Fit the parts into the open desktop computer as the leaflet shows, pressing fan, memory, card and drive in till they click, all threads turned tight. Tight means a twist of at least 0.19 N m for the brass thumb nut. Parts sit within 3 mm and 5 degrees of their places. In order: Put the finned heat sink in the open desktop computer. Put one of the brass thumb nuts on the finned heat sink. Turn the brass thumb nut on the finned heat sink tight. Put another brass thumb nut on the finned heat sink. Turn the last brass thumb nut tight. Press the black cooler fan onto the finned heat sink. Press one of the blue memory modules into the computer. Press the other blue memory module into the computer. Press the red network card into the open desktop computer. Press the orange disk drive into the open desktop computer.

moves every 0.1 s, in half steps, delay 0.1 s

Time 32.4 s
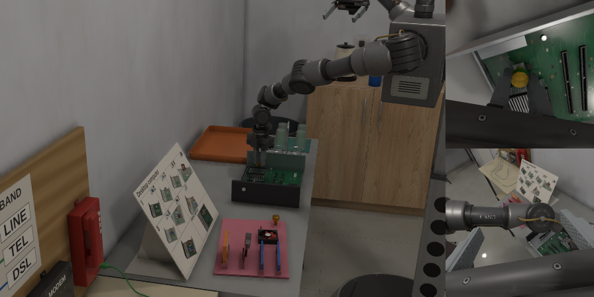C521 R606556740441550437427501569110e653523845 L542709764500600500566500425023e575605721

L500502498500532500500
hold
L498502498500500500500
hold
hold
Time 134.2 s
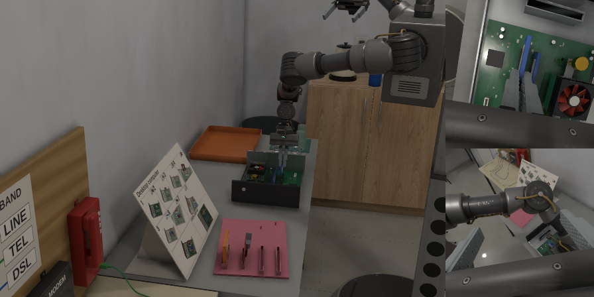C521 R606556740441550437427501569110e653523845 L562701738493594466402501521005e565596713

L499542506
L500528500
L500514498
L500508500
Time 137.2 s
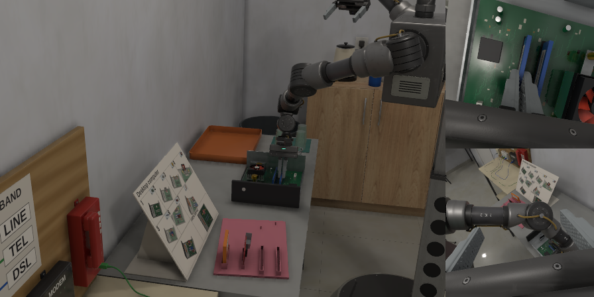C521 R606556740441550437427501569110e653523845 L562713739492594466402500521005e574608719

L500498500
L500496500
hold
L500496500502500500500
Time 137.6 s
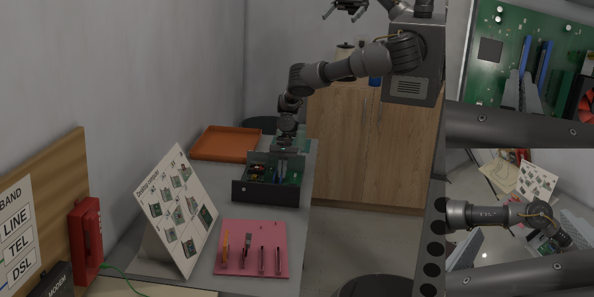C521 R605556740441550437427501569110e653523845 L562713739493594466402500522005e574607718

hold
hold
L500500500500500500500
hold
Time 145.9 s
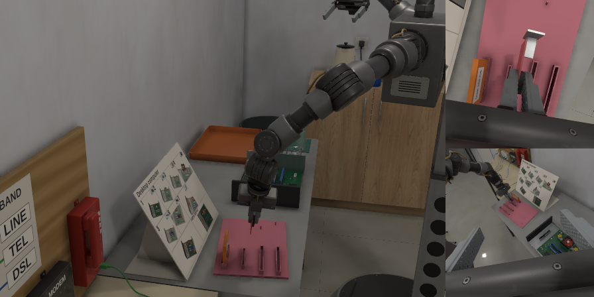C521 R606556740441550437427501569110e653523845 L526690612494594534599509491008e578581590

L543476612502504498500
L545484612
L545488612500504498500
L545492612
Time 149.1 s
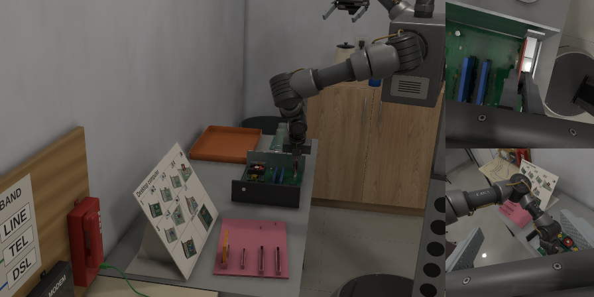C521 R606556740441550437427501569110e653523845 L579705754508594533598499479008e554607680

hold
L500502500500502500500
L500504500502502500500
L502506500
L500508498
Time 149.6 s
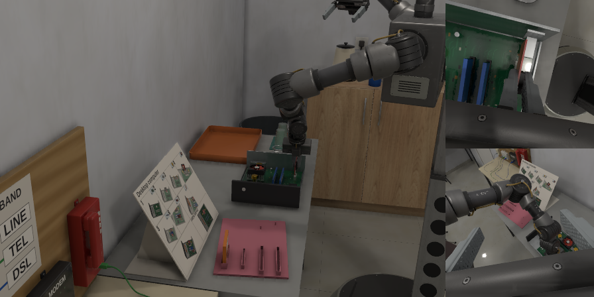C521 R606556740441550437427501569110e653523845 L579706754509594534597499478008e555607680

L500508500
L500508500
L502508500
L500510500
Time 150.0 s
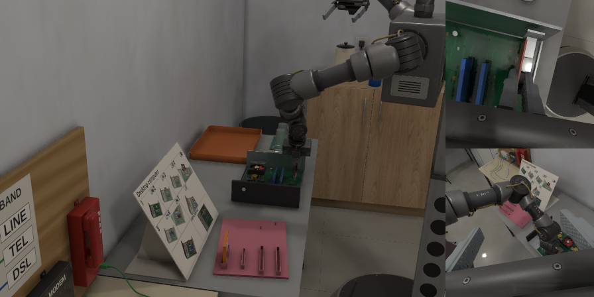C521 R606556740441550437427501569110e653523845 L579707754509594534597499478008e555609680

hold
hold
hold
L500506500
L500510500
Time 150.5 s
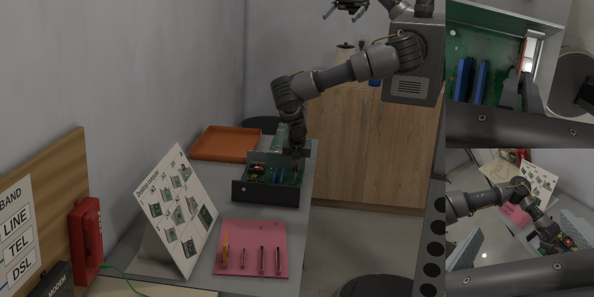C521 R606556740441550437427501569110e653523845 L579709754509594534597499478008e555609680

L500512500
L500516500
hold
hold
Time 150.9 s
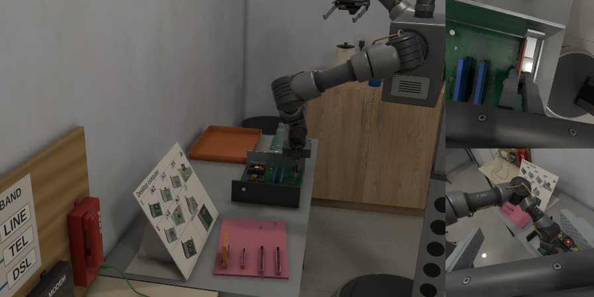C521 R606556740441550437427501569110e653523845 L579709754509594534597499478008e556610681

hold
L500506500
L500498500
L500496500
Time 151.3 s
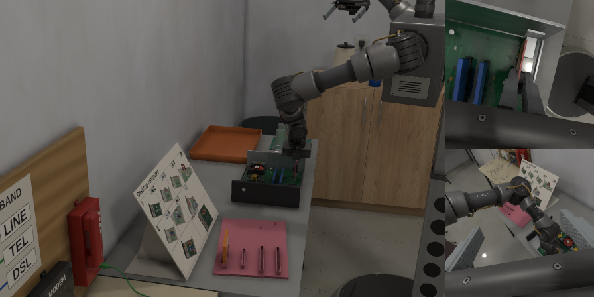C521 R606556740441550437427501569110e653523845 L579709754509594534597499478008e556610681

hold
hold
hold
hold
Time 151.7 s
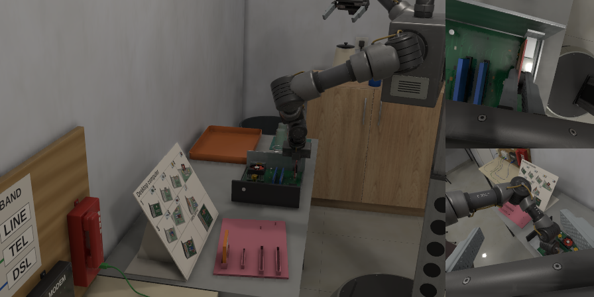C521 R606556740441550437427501569110e653523845 L579709754509594534597499478008e556610681

L500500500
hold
hold
hold
L500500500500500500511
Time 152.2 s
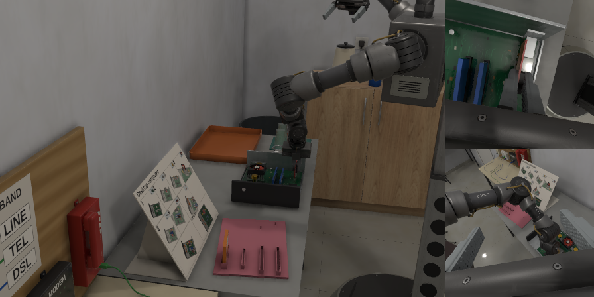C521 R606556740441550437427501569110e653523845 L579709754509594534597499478008e556610681

hold
hold
hold
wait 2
L500482500
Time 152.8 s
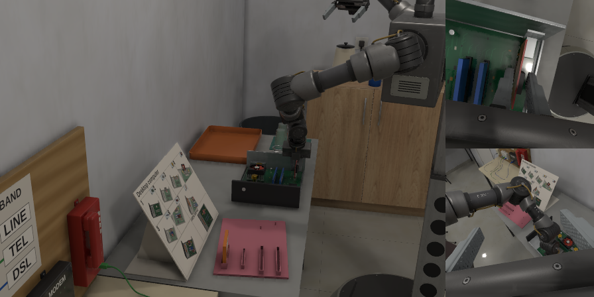C521 R606556740441550437427501569110e653523845 L579709754509594534597499478019e556610681

L498462498
L493440489500496498500
L486432473496490496500
L473434443493476493500
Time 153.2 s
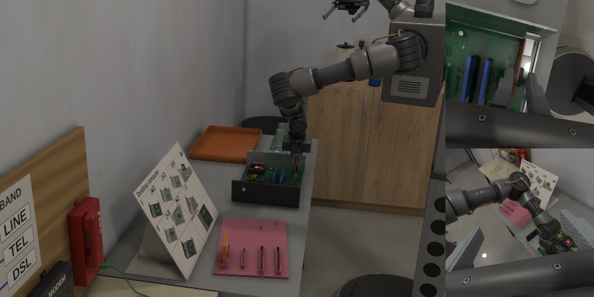C521 R606556740441550437427501569110e653523845 L578701752509594534598498479019e554606679

L459444418487460489503
L448460399481444484500
L443472393479434482504
L441482389477428484500e491468421
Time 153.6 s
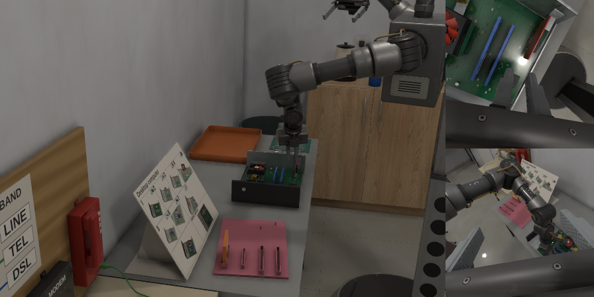C521 R606556740441550437427501569110e653523845 L570691736507596528599490509023e549597666

L443488389477426486500e495470423
L443492389479424490500e500476428
L443494389479424492503
L441496387478424494500
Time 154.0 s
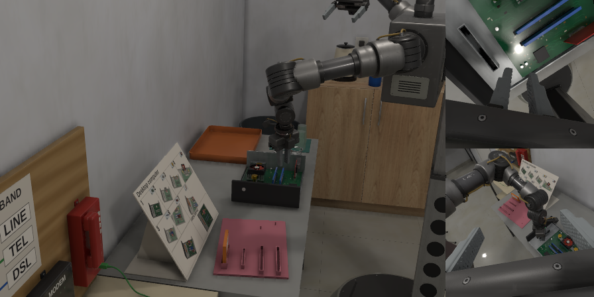C521 R606556740441550437427501569110e653523845 L559688714504598517580486559026e548592650

L441498389480426496500
L441500389482424498500
L441500389482424498503
L443500389482424500500
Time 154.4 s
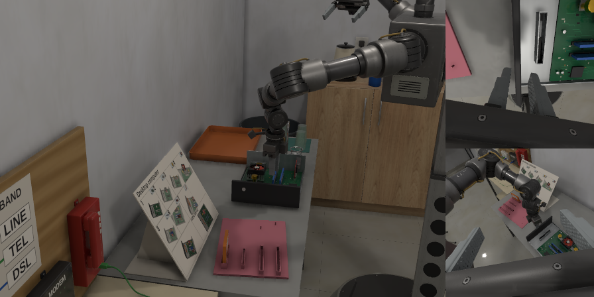C521 R606556740441550437427501569110e653523845 L547688691502600506539494592029e550589636

L443500389482426502500e512484455
L443500389481424506500
L441498389483426509500
L443500387483424509500
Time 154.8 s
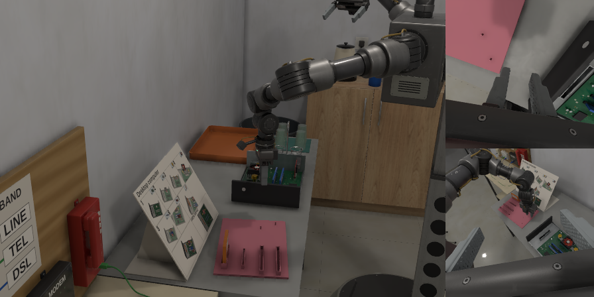C521 R606556740441550437427501569110e653523845 L536688669500600494487506599029e553587626

L443500389483426511500
L443500389483426513500
L443500391485426515500
L443502389484426519500
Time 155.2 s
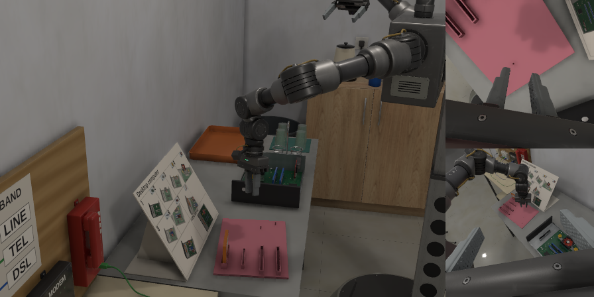C521 R606556740441550437427501569110e653523845 L525688646499598482439513578029e556587619

L443504389484426521500
L445506389484428523500e502508498
L445508391484432523500e497510510
L445510395486442521500
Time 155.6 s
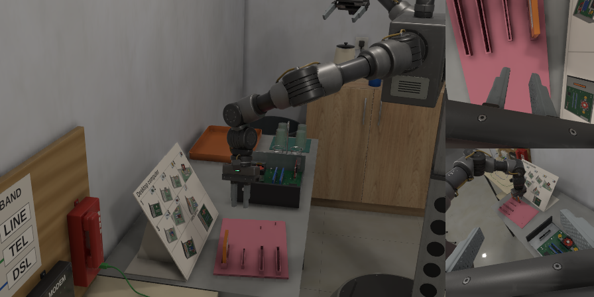C521 R606556740441550437427501569110e653523845 L514689624498596471407509537029e558588617

L450514403490456517500
L462520423495474512500
L475526446497488508500
L485526469
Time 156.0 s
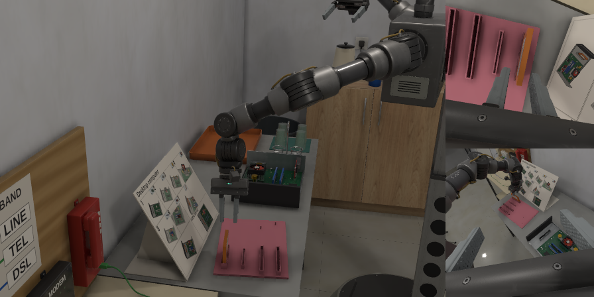C521 R606556740441550437427501569110e653523845 L506692606498594465400501509029e557592620

L493522485
L498514496
L500508498
L500504500
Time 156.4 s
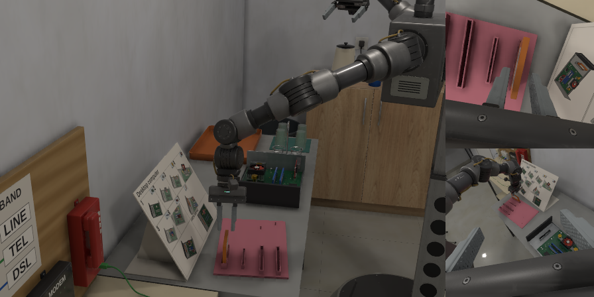C521 R606556740441550437427501569110e653523845 L505696602497594465400500509029e557596622

hold
hold
hold
L500508496
L499518492
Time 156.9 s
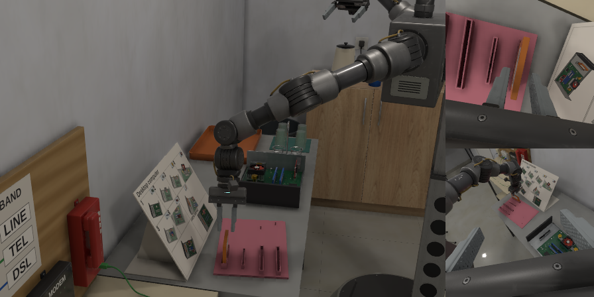C521 R606556740441550437427501569110e653523845 L505696602496594465400500509029e557597623

L499530488
L499536486
L499536486
L499532488
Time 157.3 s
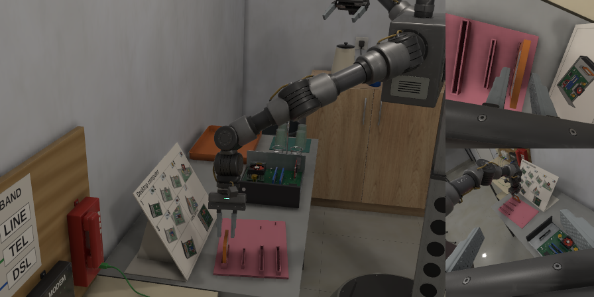C521 R606556740441550437427501569110e653523845 L504702600497594465400500509029e557602626

L499522492
L499512494
hold
hold
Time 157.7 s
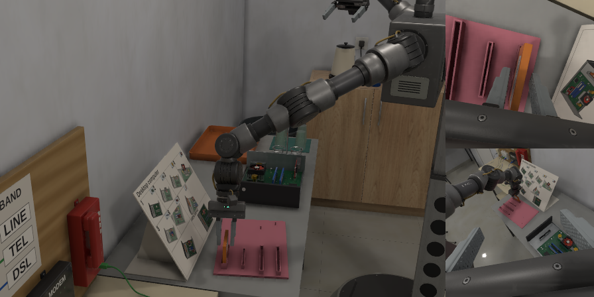C521 R606556740441550437427501569110e653523845 L504707598497594465400500509029e557608631

L500500500
L500500500500500502471
hold
hold
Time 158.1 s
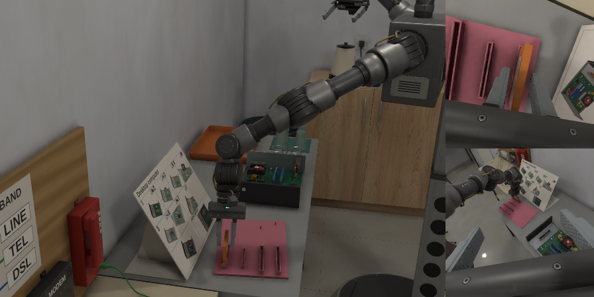C521 R606556740441550437427501569110e653523845 L504707598496593465400499509026e557608631

hold
hold
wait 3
L500484502
L500466502
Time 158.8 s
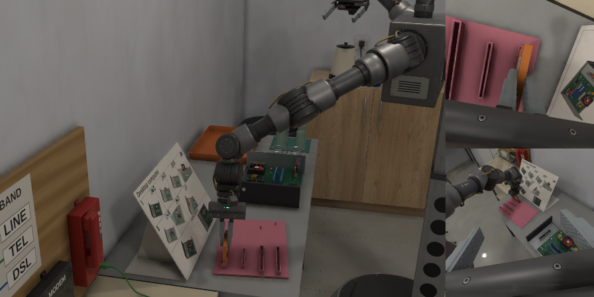C521 R606556740441550437427501569110e653523845 L504707598496593465400499509009e558607630

L502442502500498500500
L505430506500496500500
L514422527502490500500
L524422552504482500500
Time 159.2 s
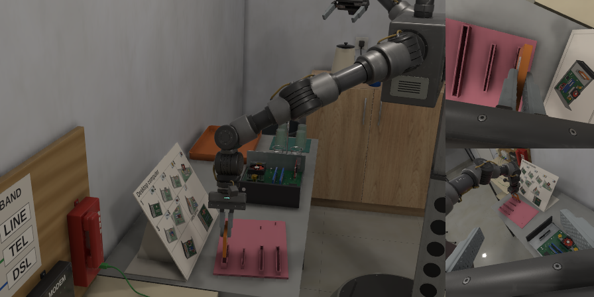C521 R606556740441550437427501569110e653523845 L504697599496593465400499508009e558598622

L532430577506472501500
L538444592508464501500e494464496
L541460604508460503500e489470509
L543470610508458503500e484472521
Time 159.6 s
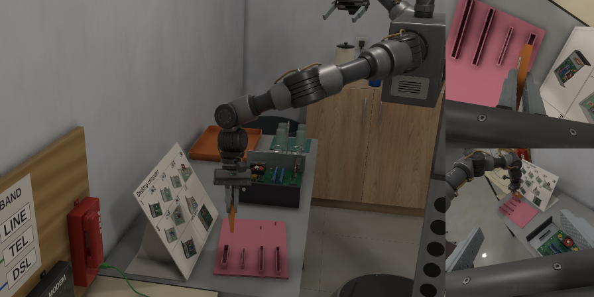C521 R606556740441550437427501569110e653523845 L510684612500595468400497491009e558588616

L545480612508458501500e479470534
L547484612506458501500e476466544
L547488612504458498500e475468554
L548492615504458498500e475472558
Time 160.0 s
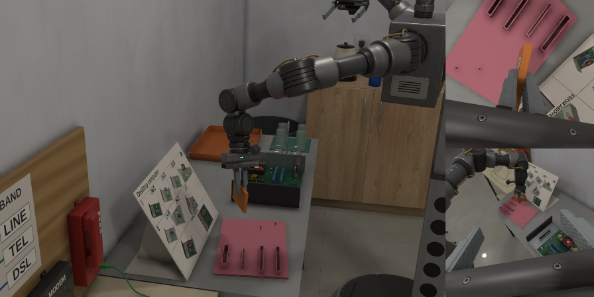C521 R606556740441550437427501569110e653523845 L518679634506596473407496463009e555582621

L546496616504458498500e476472564
L546498614504460496500e478482564
L547498612502460496500e482492565
L547500610503458494500e482498567
